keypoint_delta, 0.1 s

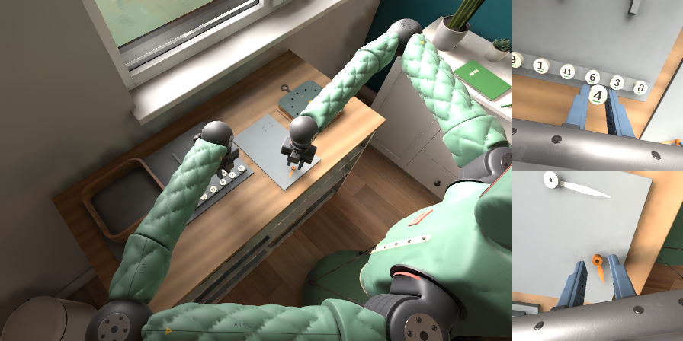R 154 928 534, 0 100 0, 92 0 -40, 30. L -99 878 471, 0 100 -1, 74 1 67, 23. Base. Camera 968, 1 88 48, 100 -1 0

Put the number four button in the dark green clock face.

R500499500 L547499543484500487518500517 B500500500
